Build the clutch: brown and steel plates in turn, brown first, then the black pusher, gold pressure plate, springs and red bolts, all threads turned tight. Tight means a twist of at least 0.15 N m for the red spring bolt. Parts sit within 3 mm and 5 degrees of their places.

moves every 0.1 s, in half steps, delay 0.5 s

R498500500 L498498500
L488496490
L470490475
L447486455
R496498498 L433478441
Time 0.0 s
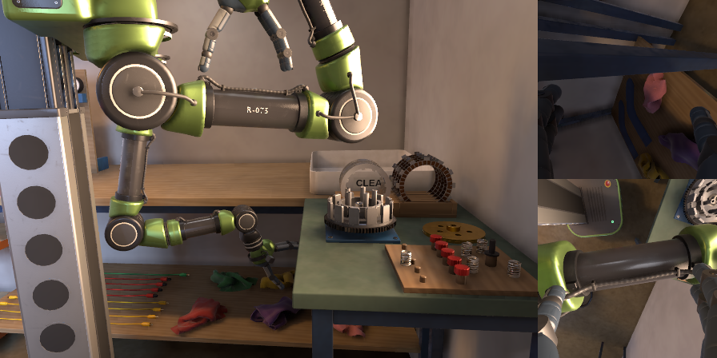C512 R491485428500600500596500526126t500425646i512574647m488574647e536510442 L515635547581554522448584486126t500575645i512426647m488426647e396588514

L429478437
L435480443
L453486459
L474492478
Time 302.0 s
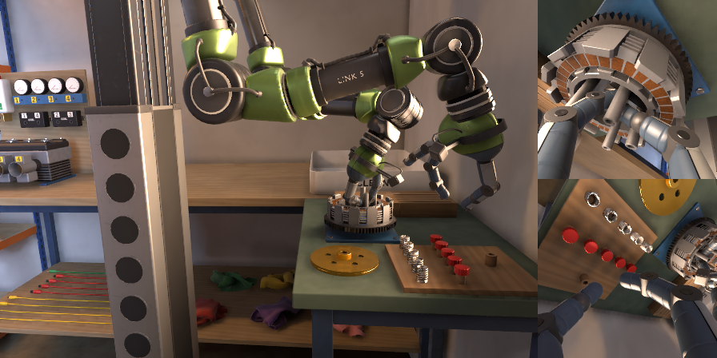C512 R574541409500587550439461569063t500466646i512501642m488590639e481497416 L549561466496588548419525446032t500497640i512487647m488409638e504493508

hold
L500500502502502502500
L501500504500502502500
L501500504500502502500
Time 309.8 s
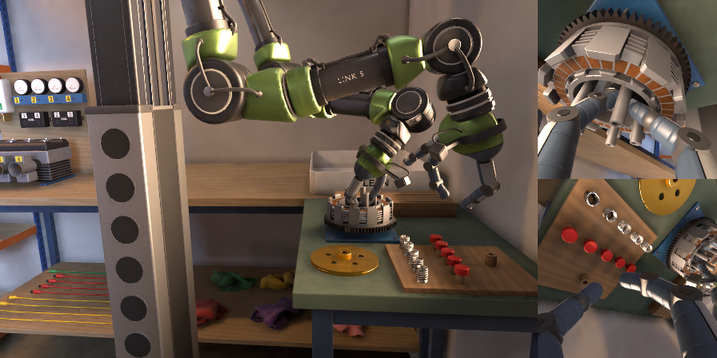C512 R574541409500587549439461569063t500466646i512501642m488590639e481497416 L550560466484586548419517443044t500510645i512490648m488409638e509491505

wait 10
Li500507497
L498502498498500502500
hold
L498500500498500502500
L498500500498500502500t500505502
Li500507497
L498500500498500502500
L498500500498500502500
L498500500499500504500
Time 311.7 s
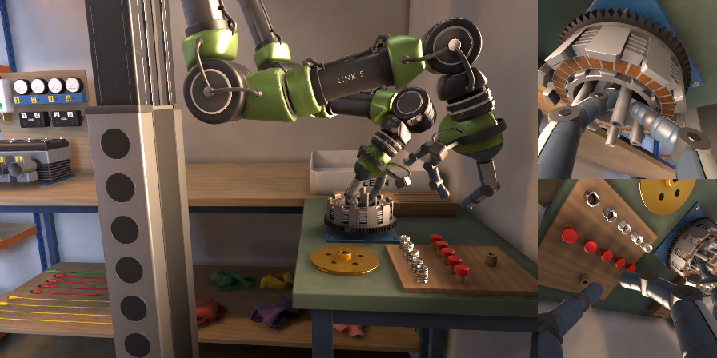C512 R574541409500587549439461569063t500466646i512501642m488590639e481497416 L550560466483586548420516443044t500511645i512490647m488409638e509491505

L498500502i500507497
L498500502498500502500
hold
L498500500i500501499
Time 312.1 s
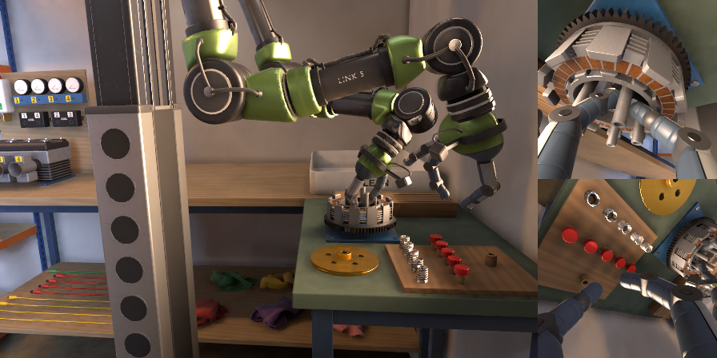C512 R574541409500587549439461569063t500466646i512501642m488590639e481497416 L550560466482586547420515442044t500511645i512491647m488409638e510491505

hold
Li500502499
Li500503499
Li500504499
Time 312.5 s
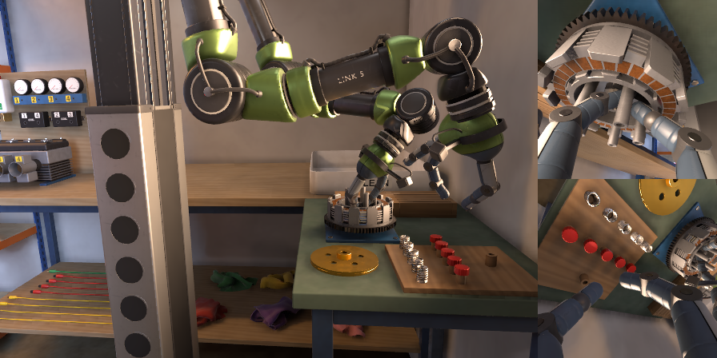C512 R574541409500587549439461569063t500466646i512501642m488590639e481497416 L550560466480586547419513442045t500512646i512491647m488409638e510491504

Lt500504502i500505499
Lt500505502
L496500501
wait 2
Li500500499
hold
Li500500498
hold
Li500502498
hold
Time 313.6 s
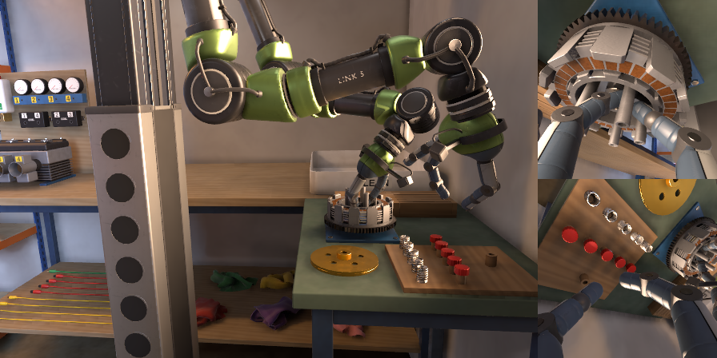C512 R574541409500587549439461569063t500466646i512501642m488590639e481497416 L551560467480586546420513442045t500513646i512491647m488409638e510491505

hold
Lt500494499i500503501
Lt500491498i500504501
Lt500489496i500506500
Lt500498499i500506499
Lt500503501i500507498
Lt500510503i500506497
Lt500508502i500503497
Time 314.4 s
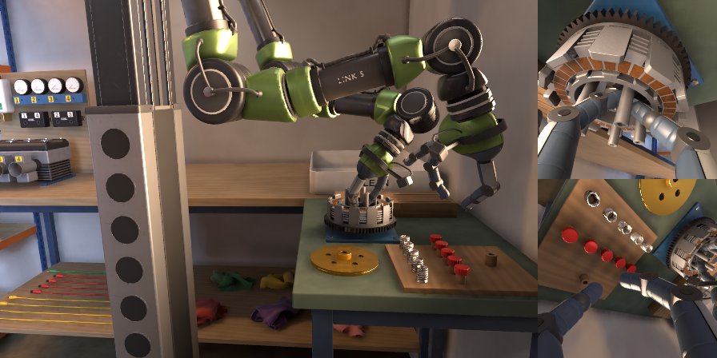C512 R574541409500587549439461569063t500466646i512501642m488590639e481497416 L550560466480586546419513442043t500510646i512491647m488409638e510491505

Lt500503500i500500498
Lt500498499i500498498
Lt500497499i500499498
Lt500496500
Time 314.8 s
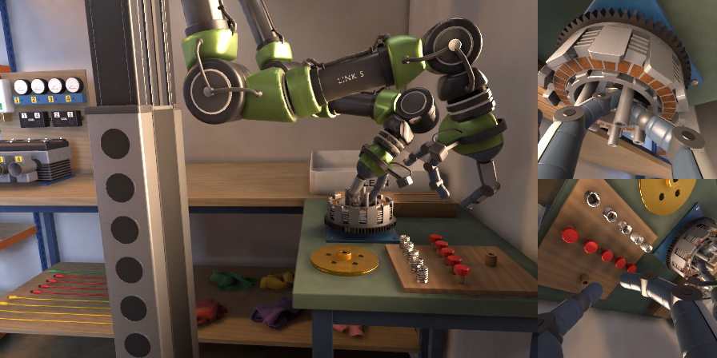C512 R574541409500587549439461569063t500466646i512501642m488590639e481497416 L550560466480586546419513442038t500506645i512492648m488409638e510491505

Lt500499500i500502499
Li500504500
Li500506500
Lt500501500i500506500
Li500506500
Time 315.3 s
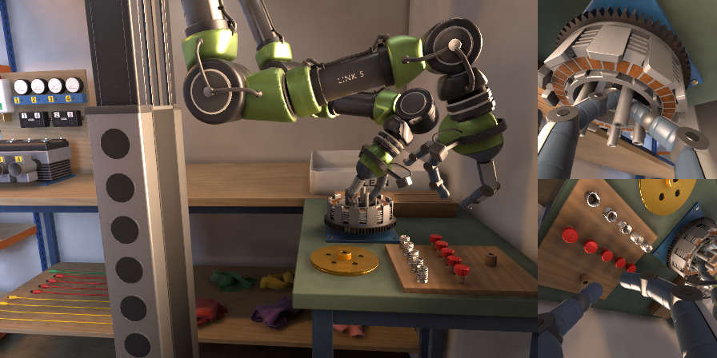C512 R574541409500587550439461569063t500466646i512501642m488590639e481497416 L550560466480586546419512442042t500508645i512490646m488409638e510491505

L498500500500500498500
L496500501499500496500
Li500505497
L496500501499500496500i500502497
L498500500501500496500i500499498
L498500500i500498498
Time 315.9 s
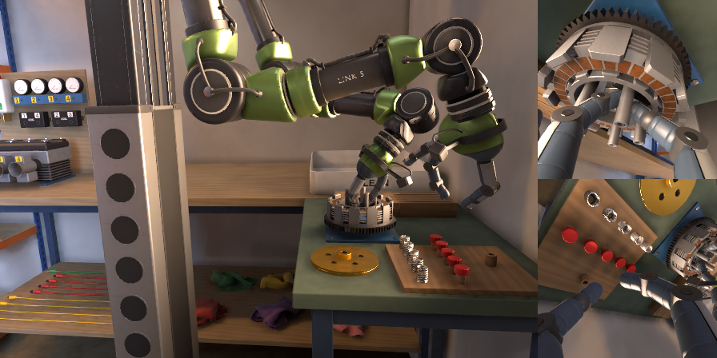C512 R574541409500587549439461569063t500466646i512501642m488590639e481497416 L550560467480586546419513442041t500509645i512492647m488409638e510491505

L498500500501500496500i500499498
L498500500499500496500i500501499
L498500500499502496500i500503500
L498500500499502496500t500501501i500505501
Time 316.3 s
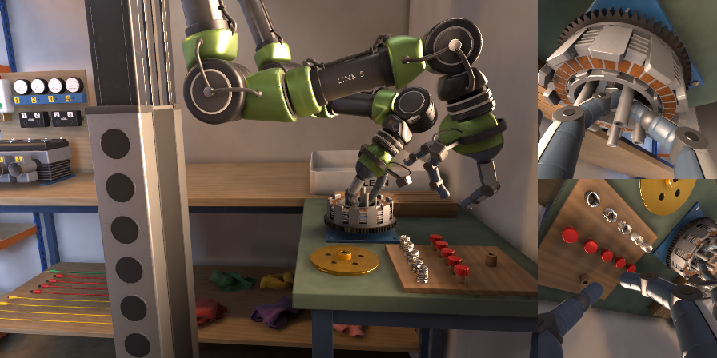C512 R574541409500587549439461569063t500466646i512501642m488590639e481497416 L550560467482587546420514442041t500509645i512492647m488409638e509491505

L498500500499500496500i500506500
L498500500499500496500i500506500
L498500500499500496500i500506499
L498502500499500496500
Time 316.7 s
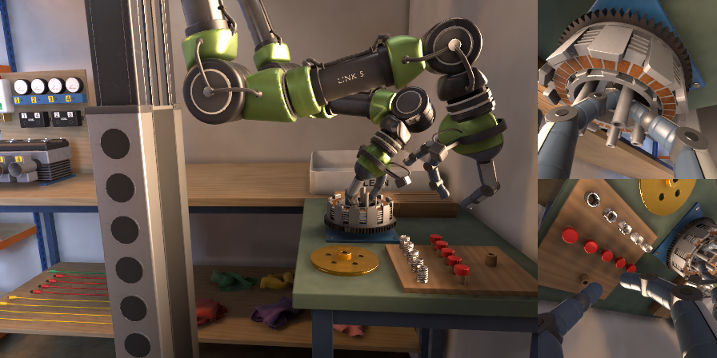C512 R574541409500587550439461569063t500466646i512501642m488590639e481497416 L550560466484587547420516442042t500509645i512490646m488409638e509491505

L498502500499500496500
L496502501501500496500
L496502501501502496500
L498502500499502496500
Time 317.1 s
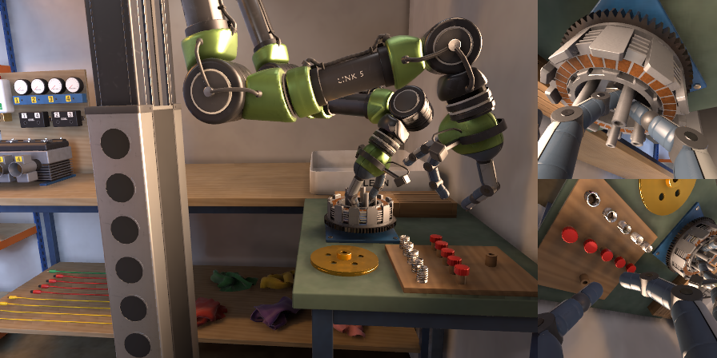C512 R574541409500587549439461569063t500466646i512501642m488590639e481497416 L550560467486587547420518442042t500509646i512492647m488409638e508492506

L498502500499502496500
L498502500499500496500
L496502501499500496500
L498502500499500496500
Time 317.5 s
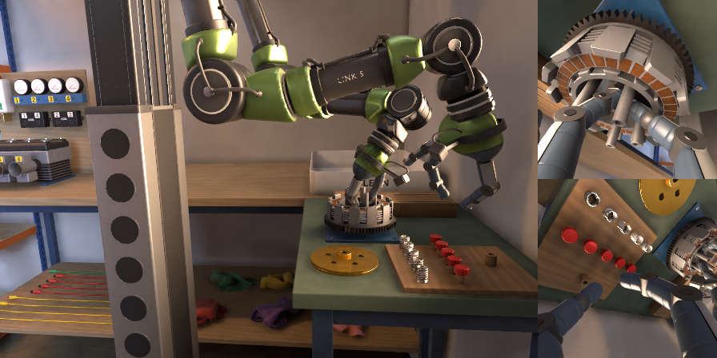C512 R574541409500587549439461569063t500466646i512501642m488590639e481497416 L550560467488587547421520442041t500509646i512493648m488409638e507492506

hold
L498502500499500496500
hold
L498502500500500498500
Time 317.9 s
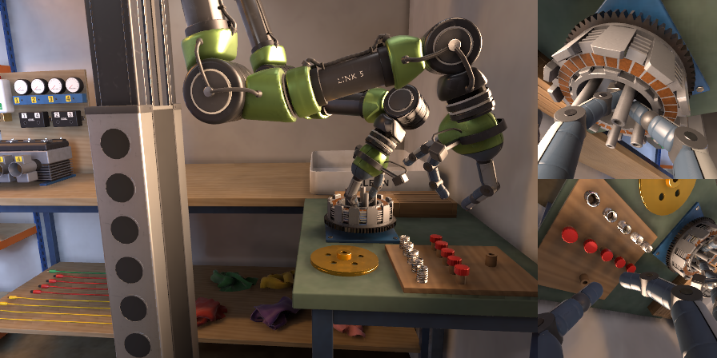C512 R574541409500587549439461569063t500466646i512501642m488590639e481497416 L550560467490587548421522443041t500509646i512493648m488409638e506493507

Lt500501500i500496499
Li500494499
hold
Lt500503500
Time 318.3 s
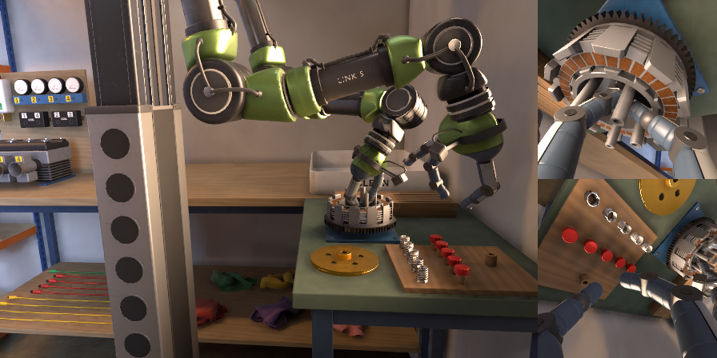C512 R574541409500587549439461569063t500466646i512501642m488590639e481497416 L550560467492588548421524443040t500509646i512494648m488409638e505493507

Lt500504500i500501500
Lt500505501i500503500
Lt500505502i500506500
Lt500505503i500503500
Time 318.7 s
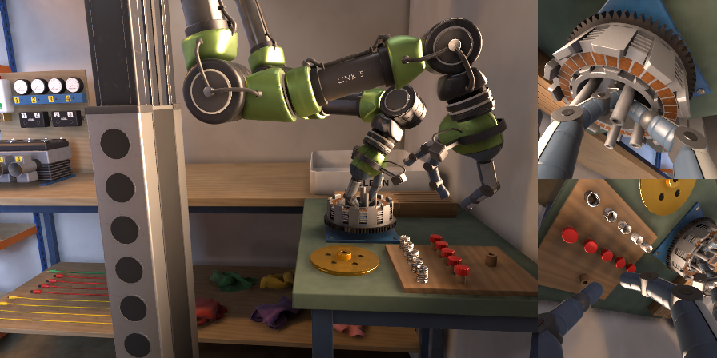C512 R574541409500587549439461569063t500466646i512501642m488590639e481497416 L550560467493588548422524443041t500508645i512491647m488409638e505493507

L498498500t500504503
Lt500503503
hold
Lt500502502
Lt500501500
Lt500501499
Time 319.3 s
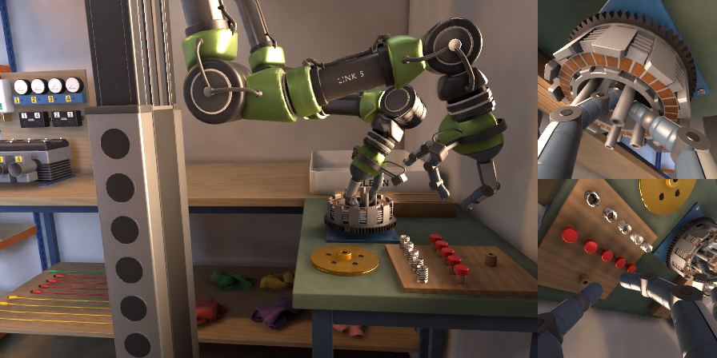C512 R574541409500587549439461569063t500466646i512501642m488590639e481497416 L550560467493588548422524443042t500509645i512492647m488409638e505493507

Lt500501498
L498502500t500502498
L498504500t500501498i500499500
Li500499499
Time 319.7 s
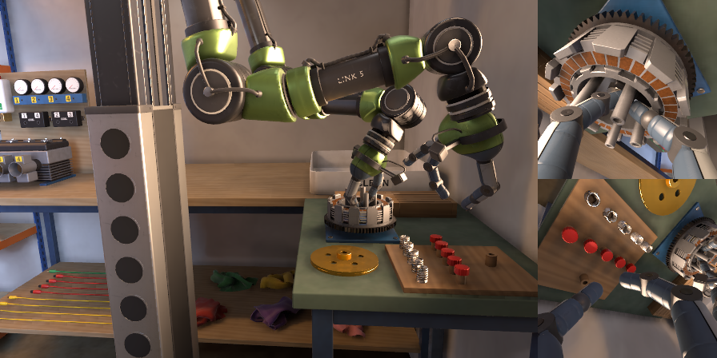C512 R574541409500587549439461569063t500466646i512501642m488590639e481497416 L550560467493588548421524443042t500510647i512492647m488409638e505493508

Lt500501501
Lt500500502i500500499
Lt500497502i500501500
Lt500496501i500503500
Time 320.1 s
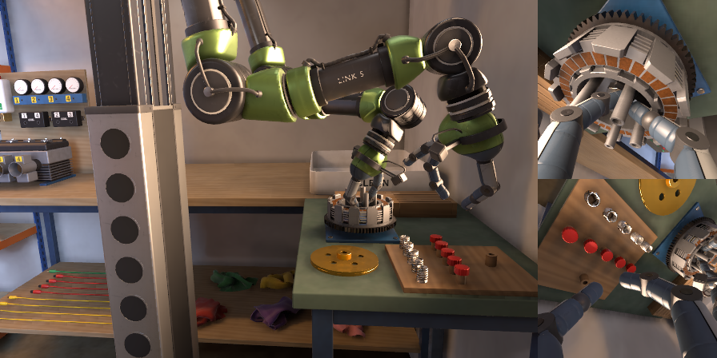C512 R574541409500587549439461569063t500466646i512501642m488590639e481497416 L550560467493588548422524443042t500509645i512492647m488409638e505493508

L498500500t500498502i500507498
Lt500502502i500509496
Lt500506502i500510495
Lt500509502i500510495
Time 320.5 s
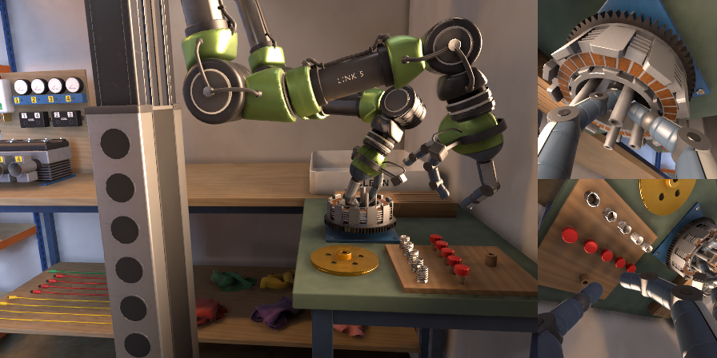C512 R574541409500587549439461569063t500466646i512501642m488590639e481497416 L550561467493588548422524443041t500508643i512491646m488409638e505493507

Lt500507500i500510495
Lt500506499i500510495
Lt500506499i500510495
hold
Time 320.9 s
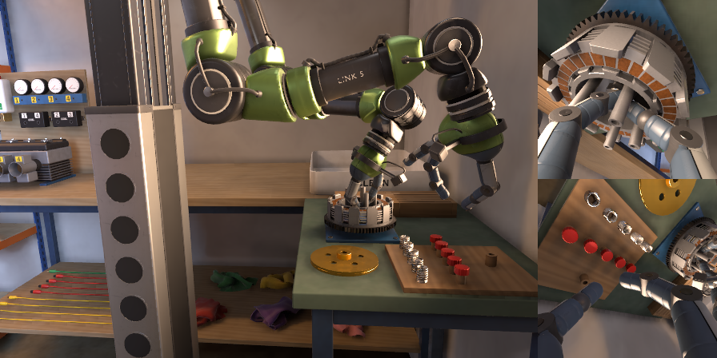C512 R574541409500587550439461569063t500466646i512501642m488590639e481497416 L550561467493588548422524443038t500505646i512491647m488409638e505493507

Lt500499501i500502499
Lt500495501i500503498
Li500504498
Lt500495501i500507497
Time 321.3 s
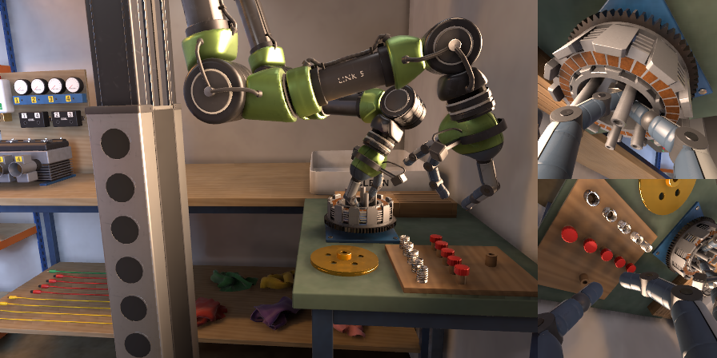C512 R575541409500587549439461569063t500466646i512501642m488590639e481497416 L550561467493588548422525443041t500509645i512494645m488409638e505493508

Lt500501501i500510495
Lt500504501
Lt500507501
Lt500508500
L499500496t500508500
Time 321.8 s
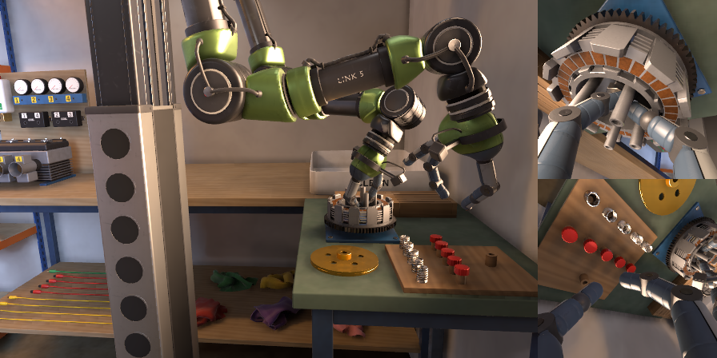C512 R574541409500587549439461569063t500466646i512501642m488590639e481497416 L550561467493588548422524443039t500507645i512493645m488409638e505493508

Lt500508501i500510495
L499500496t500507502
Lt500505503
Lt500500503
